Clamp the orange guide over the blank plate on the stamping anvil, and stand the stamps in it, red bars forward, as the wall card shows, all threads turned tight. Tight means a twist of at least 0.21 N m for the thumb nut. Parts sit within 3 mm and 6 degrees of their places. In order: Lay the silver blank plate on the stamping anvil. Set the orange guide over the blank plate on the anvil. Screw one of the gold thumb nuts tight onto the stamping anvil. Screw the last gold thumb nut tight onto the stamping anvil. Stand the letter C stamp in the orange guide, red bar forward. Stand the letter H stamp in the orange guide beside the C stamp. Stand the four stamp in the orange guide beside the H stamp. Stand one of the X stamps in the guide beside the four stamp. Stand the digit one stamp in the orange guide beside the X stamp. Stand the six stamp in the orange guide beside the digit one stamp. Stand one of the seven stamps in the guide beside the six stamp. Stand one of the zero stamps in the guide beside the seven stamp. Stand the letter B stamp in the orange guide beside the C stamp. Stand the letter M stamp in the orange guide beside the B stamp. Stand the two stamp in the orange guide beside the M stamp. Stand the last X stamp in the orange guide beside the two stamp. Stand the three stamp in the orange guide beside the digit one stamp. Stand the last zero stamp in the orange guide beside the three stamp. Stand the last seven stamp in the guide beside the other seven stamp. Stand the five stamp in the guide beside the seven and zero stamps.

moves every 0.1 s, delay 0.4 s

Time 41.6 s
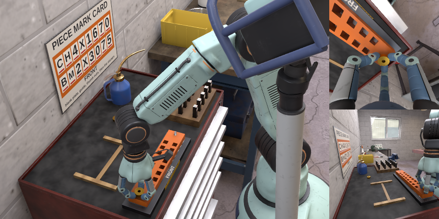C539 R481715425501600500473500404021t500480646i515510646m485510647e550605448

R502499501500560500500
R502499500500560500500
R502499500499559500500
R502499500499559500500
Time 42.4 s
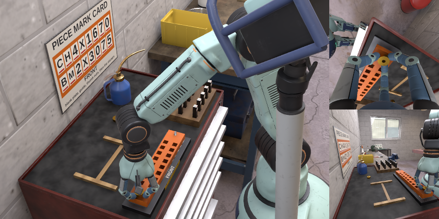C539 R481715426500600499412500548021t500480646i515510646m485510646e550605449

R501499499500559500500
R501499499500559500500
R500499499500559500500
R500499499500555500500i492494496m509488494
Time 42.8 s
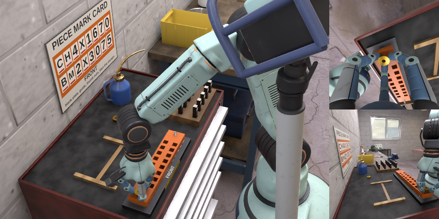C539 R481716426499600500494500600021t500480646i516509646m485510646e550605449

R500499499500534500500
R500499499500513500500
hold
hold
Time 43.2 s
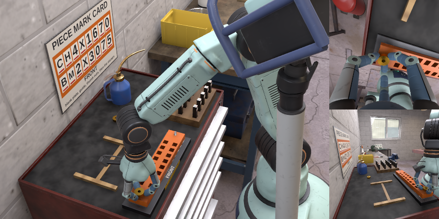C539 R482716426500600501573500568021t500480646i515509646m485509646e550605448

R499499499500497500500t500508497i495495497m507492495
R499499499500490500500t500503499i498498499m502497499
R500499499500471500500t500499500i501500500m499500500
R500499499500451500500t500497500i503501500m497501500
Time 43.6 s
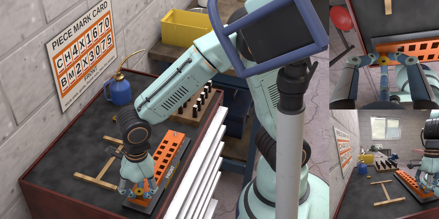C539 R482716426500600501586500551021t500480646i515509646m485509646e550605448

R500499500500442500500t500496500m497502500
R500500500500441500500
R500500500500441500500t500499500i501500500
R500500500500441500500t500501500i501500500
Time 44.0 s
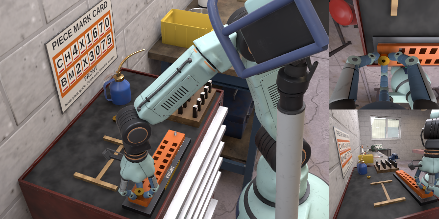C539 R482715426500600501573499568023t500479646i516511646m484510647e550605448

R500500500500441500500
R500500500500440500500
R500500500500440500500t500499500i501501500m498501500
R500500500500441499500t500499500
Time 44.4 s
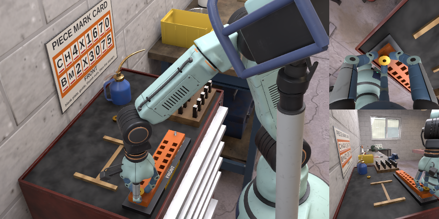C539 R481715426499600500494500600030t500476646i519511646m481511647e551605448

R500500500500441499500
R500500500500442500500i501500500
R500500500500441500500
R500500500501441500500
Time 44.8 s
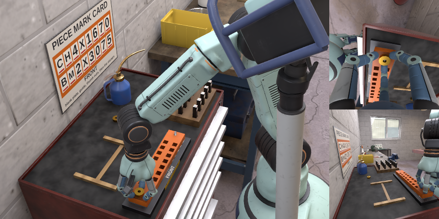C539 R481715426499600499418500557030t500477646i520511646m481512647e551605449

R500500500501441500500
R500500500500440500500
R500500500500441500500
R500500500500441500500
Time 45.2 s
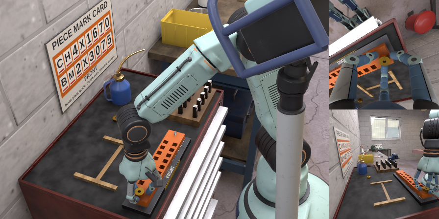C539 R482715426500600499404500472032t500476646i521512646m479512647e550605449

R500500500500440500500
R500500500500441500500
R500500500501442500500
R500500500501441500500
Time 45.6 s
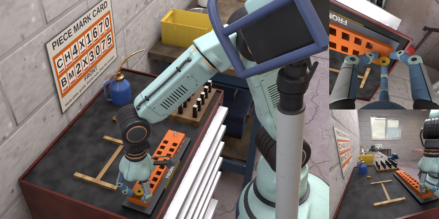C539 R482715426501600500462500407032t500476646i521512646m479512647e550605448

R500500500500440500500
R500500500500440500500
R500500500500441500500
R500500500500446500500
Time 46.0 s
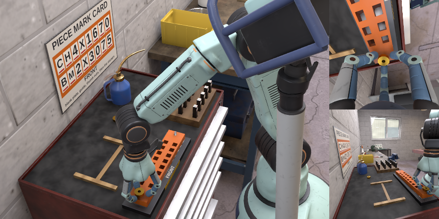C539 R482715426501600500549500413032t500476646i521512646m479512647e550605448

R500500500500465500500
hold
R500500500500498500500
hold
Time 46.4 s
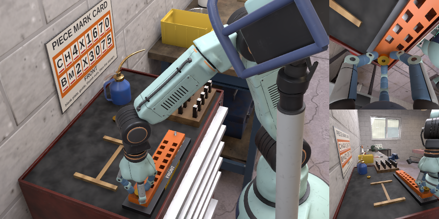C539 R482715426500600501599500484032t500476646i521512646m479512647e550605448

hold
R500500500500501500500t500504500i496498500m505497499
Rm505497499
R500500500500503500500t500504500m505497500
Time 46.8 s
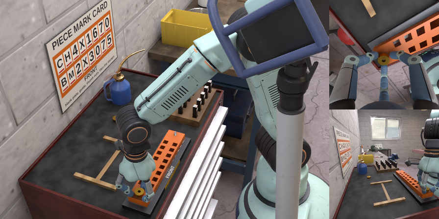C539 R481715426500600501599500515032t500476646i521512646m479512647e550605448

R500500500500509500500t500499500i496498500m504498500
R500500500500528500500t500501500i499500500m499500500
R500500500500548500500t500504499i495497498m504497498
R500500500500558500500t500508497i492495496m508494496
R500500500500560500500t500511496i489493494m512492494
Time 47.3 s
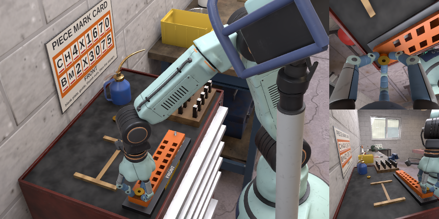C539 R481715426500600501599500513025t500479647i518510646m483510646e550605448

R500500501500559500500m512492493
R500500501500559500500i490494495
R500500501500559500500t500509496
R501500501500560500500
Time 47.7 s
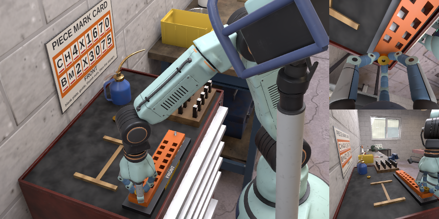C539 R481715426501600501588500453023t500479647i516509646m484511647e550605448

R501500501500560500500
R501500501500560500500
R501499501500559500500
R501499500500560500500
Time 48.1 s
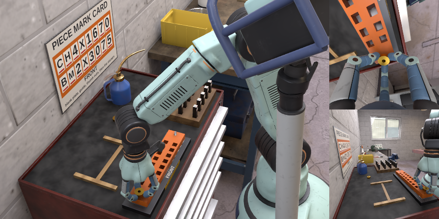C539 R481715426501600500518500402022t500480646i515510646m484511646e550605448

R501500500499560500500
R501500500499559500500
R502499500500559500500
R502499500500558500500
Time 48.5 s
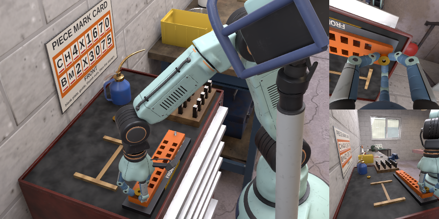C539 R481715426501600500434500425022t500481646i515510646m484511646e550605448

R501499500500559500500
R501499500500560500500
R501499500500560500500i489494494m511491494
R501499499500559500500
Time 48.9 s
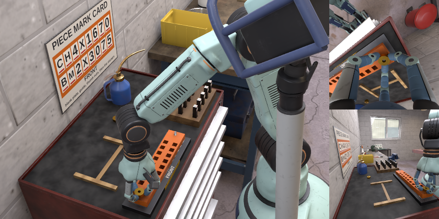C539 R481715426500600499400500505022t500481646i515510646m485511646e550605449

R501499499500559500500
R501499500500559500500
R501499500500560500500
R501499499500559501500
